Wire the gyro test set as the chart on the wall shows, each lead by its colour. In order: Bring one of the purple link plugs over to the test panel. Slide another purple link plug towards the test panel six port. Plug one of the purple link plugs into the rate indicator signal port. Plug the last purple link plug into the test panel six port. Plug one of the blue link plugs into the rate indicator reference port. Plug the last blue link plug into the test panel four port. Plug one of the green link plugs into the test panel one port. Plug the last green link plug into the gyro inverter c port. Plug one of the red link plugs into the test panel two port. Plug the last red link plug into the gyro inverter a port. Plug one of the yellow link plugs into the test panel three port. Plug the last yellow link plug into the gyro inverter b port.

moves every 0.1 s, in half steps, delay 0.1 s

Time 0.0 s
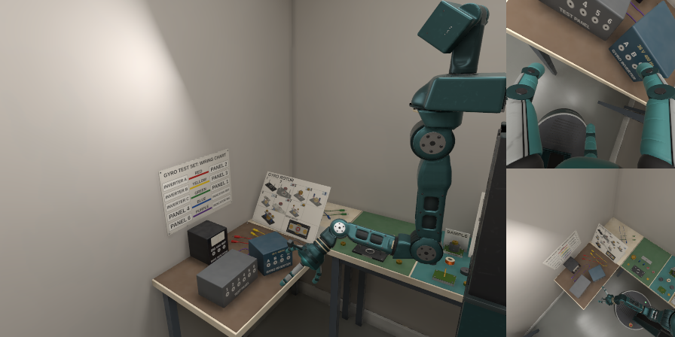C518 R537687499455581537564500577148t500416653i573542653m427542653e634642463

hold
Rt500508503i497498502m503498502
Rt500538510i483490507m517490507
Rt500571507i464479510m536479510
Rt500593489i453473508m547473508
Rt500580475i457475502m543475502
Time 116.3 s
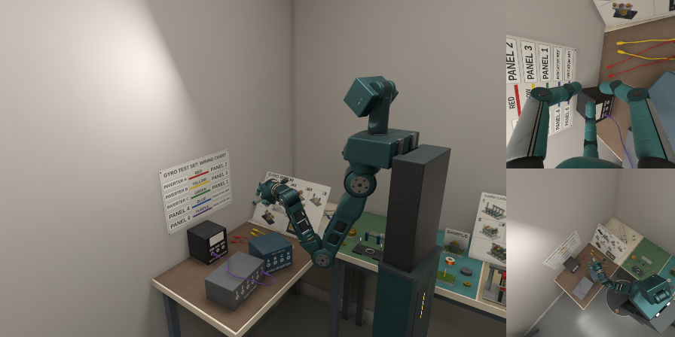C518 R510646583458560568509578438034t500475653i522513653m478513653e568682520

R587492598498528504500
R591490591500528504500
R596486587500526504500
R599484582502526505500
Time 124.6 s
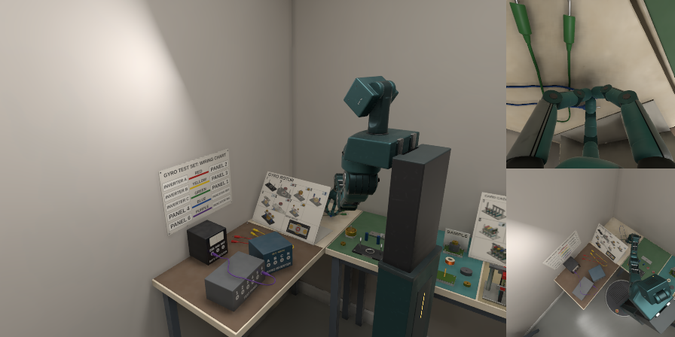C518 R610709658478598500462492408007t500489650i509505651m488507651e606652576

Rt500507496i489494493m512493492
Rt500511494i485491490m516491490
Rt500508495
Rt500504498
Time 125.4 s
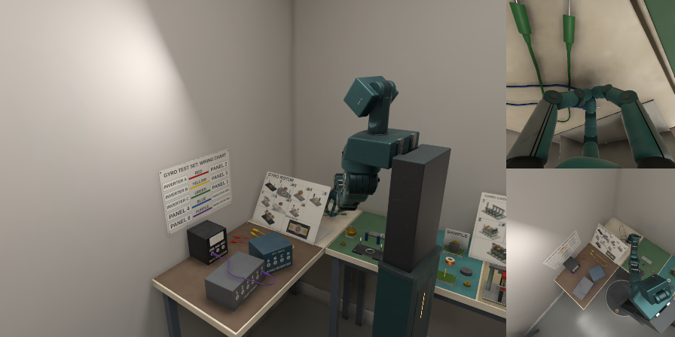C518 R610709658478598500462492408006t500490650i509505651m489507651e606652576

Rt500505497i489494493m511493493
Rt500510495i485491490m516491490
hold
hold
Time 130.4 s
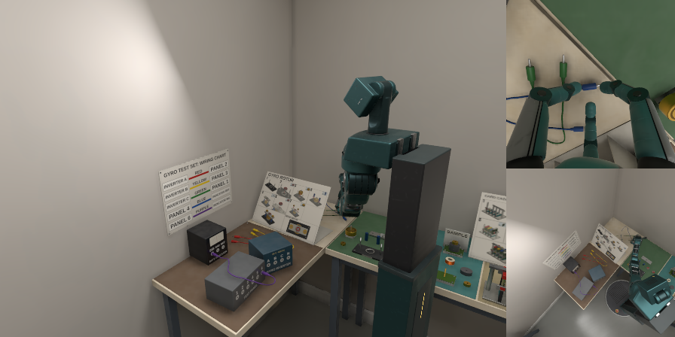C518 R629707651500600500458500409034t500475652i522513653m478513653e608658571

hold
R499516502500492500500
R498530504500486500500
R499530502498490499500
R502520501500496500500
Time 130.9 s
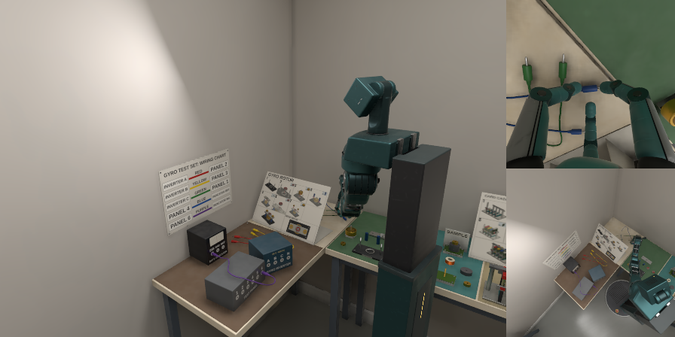C518 R628711652500600500463500407034t500475652i522513653m478513653e608658571

R500514500
R500512500i499500500m501499500
R500508500t500503499i495497498m505497498
R500506500t500502500i498499500m502499500
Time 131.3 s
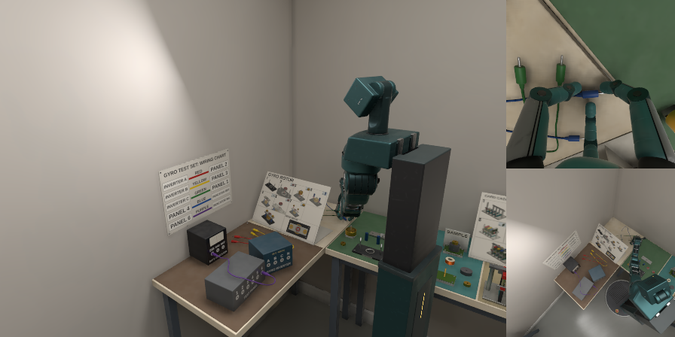C518 R628714652500600500464500407034t500475652i522513652m478512653e608658571

R500506500t500503499i496498498m504498498
R500506500t500506498i492495497m508495497
R500506500t500503501i497498501m503498501
R500506500t500507502i495497502
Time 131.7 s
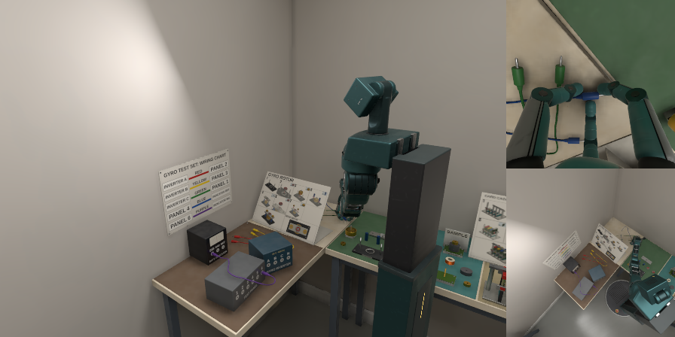C518 R629715652500600500464501407020t500480651i515509651m485509651e608658571

Rt500498501i501500501m499500501
Rt500503497i494496496m507496496
Rt500508494i487493491m514492491
Rt500510494i486492490m515491490
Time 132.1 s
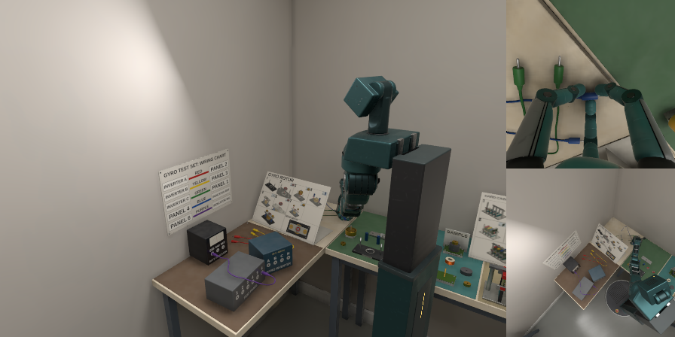C518 R629715652500600501464501407017t500482651i514508651m486508651e608658571

R499498497t500509496i486492492m516491491
R499490497t500506498m517491491
R500480500t500503500i490494496m513493494
R500476500t500500501i494497497m510494495
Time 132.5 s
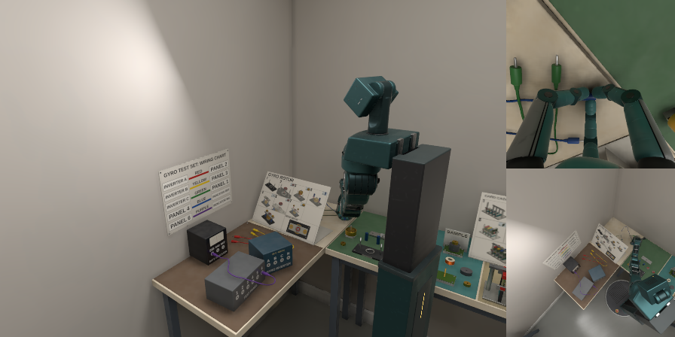C518 R628713652500600500464500407009t500489648i510506648m487508650e608658571

R500478500
R500486500i494497497
Rt500501499
hold
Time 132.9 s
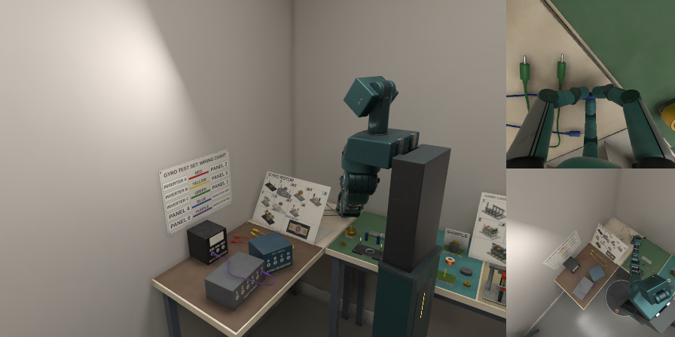C518 R628710652500600500464500407010t500488649i510506649m486508651e608658571

hold
R500498500
hold
R499498497502502501500
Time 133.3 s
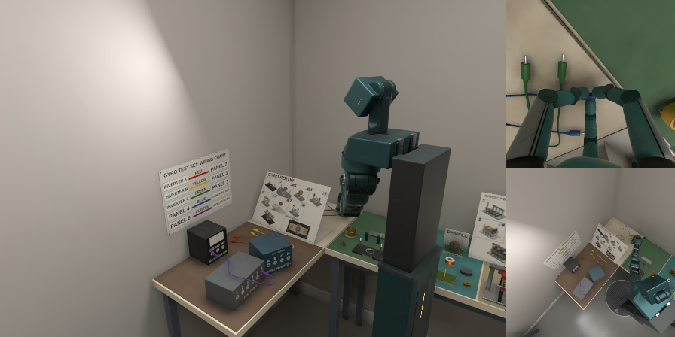C518 R628710652500600500464500407010t500488649i510506649m486508651e608658571

R498500492504502505500
R495500488507504508500
R494498485509506509500
R494498483511510513500
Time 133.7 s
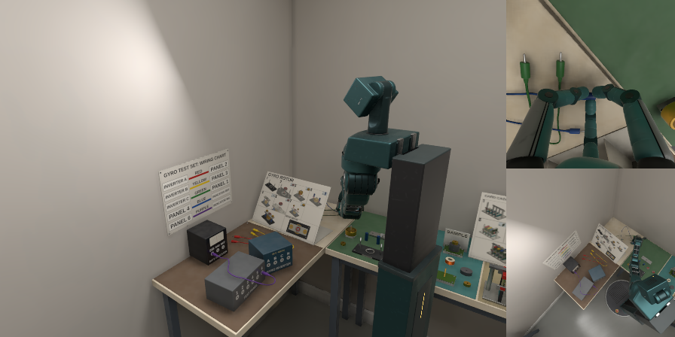C518 R627709650495600505461503408010t500488649i510506649m486508651e608662567

R492498477513510518500
R491496475515512522500
R489494471516514525500
R487488465516516529500
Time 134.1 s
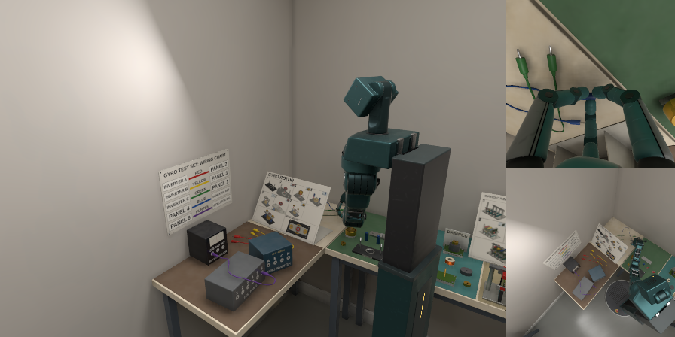C518 R626709646484597515454506412010t500488649i510506649m486508651e609669558

R484480462517516535500t500502499i493496496m511494494
R482472458520516538500t500503499i491495495m513493493
R478466456519516540500t500504498i490494494m515491492
R477462458519516545500t500505497i489494493m516491491
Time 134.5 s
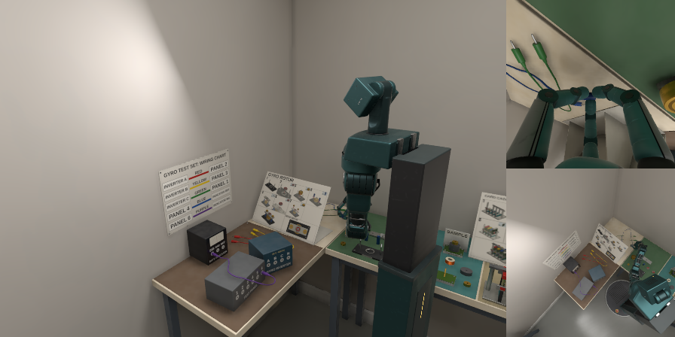C518 R621702637460585533441504420009t500488648i510506649m486508651e610677546

R478456461518514546500
R481450464517514548500t500504498
R481446469514512549500
R480440471513510551500
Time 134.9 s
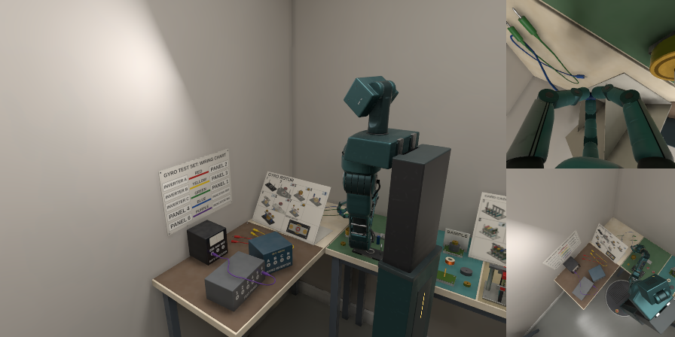C518 R616693630441566547433493426008t500489648i510506649m487508651e610681536

R480432473512508552500
R482424474511506551500
R483416477511504551500
R484410480510502549500
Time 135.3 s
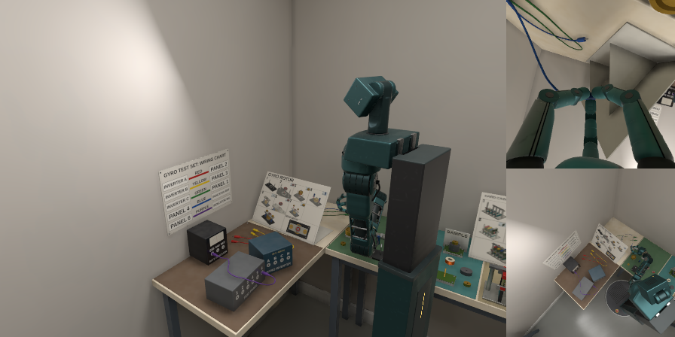C518 R612677625425536556435475428008t500489648i510506649m487508651e611682531

R486404481509500546500
R489398483509496542500
R491394484509494537500
R492390486507494533500
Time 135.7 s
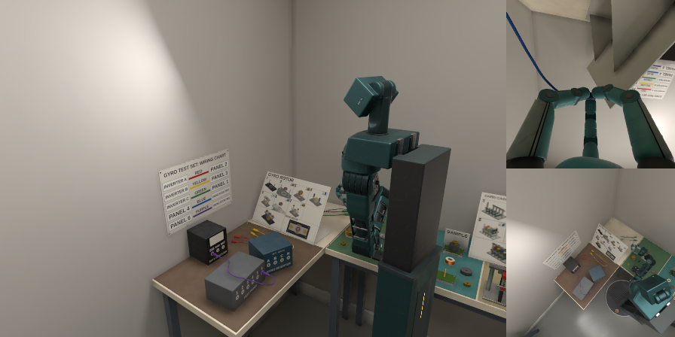C518 R609655621418506557446460426008t500489648i510506649m487508651e613681532

R491386488505492528500
R491384491505492523500
R492382493505492521500
R491382495503492515500
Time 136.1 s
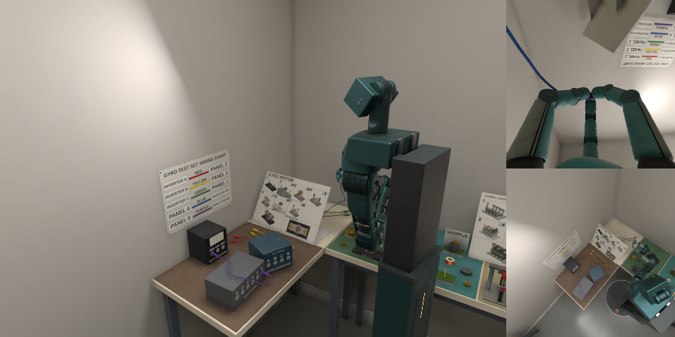C518 R606627618416486552460453421008t500489648i510506649m487508651e620676540

R490380497501492510500
R491380500502494505500
R493382501
R495388502
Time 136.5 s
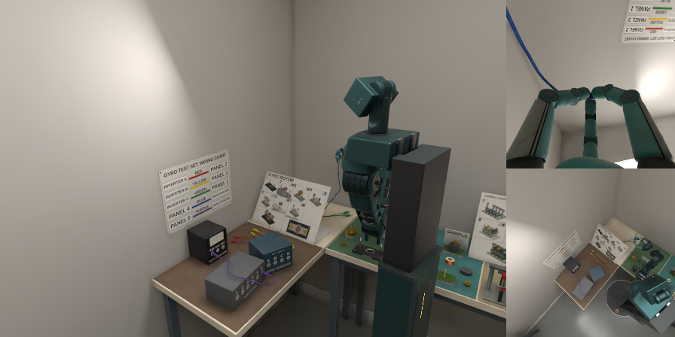C518 R605605618415481549465452420008t500489648i510506649m487508651e631664554

R493396501
R493406501
R493416501500502500500
R494426499498502499500
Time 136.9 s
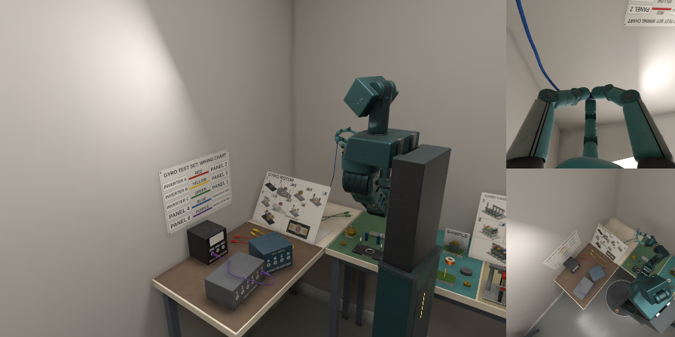C518 R603581618415482549464452420008t500489648i510506649m487508651e638648565

R495436497498502499500
R495446497
R496458498499502502500
R498468499
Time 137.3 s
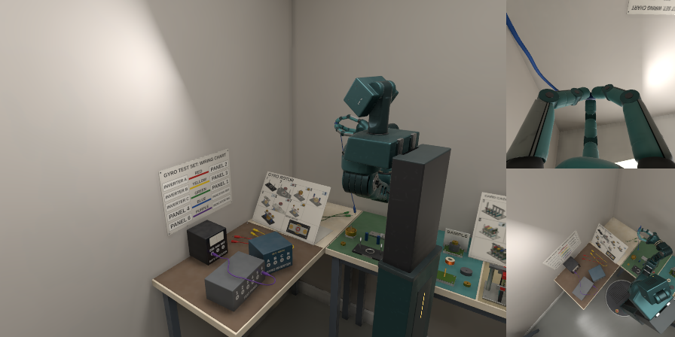C518 R602570618415482550463451421008t500489648i510506649m487508651e641637570

R498478499498502499500
hold
R500498500500500500500
hold
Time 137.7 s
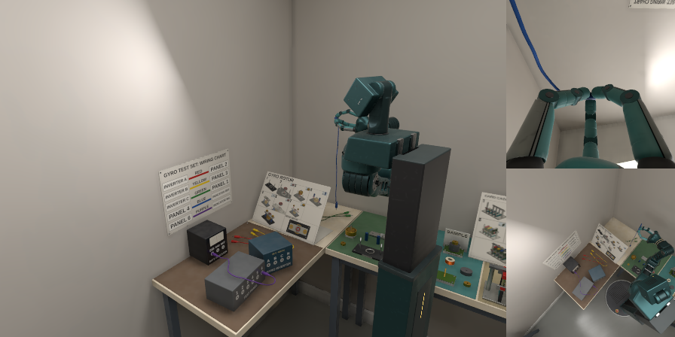C518 R602567618416483551463451422008t500489648i510506649m487508651e642634572

hold
hold
hold
hold
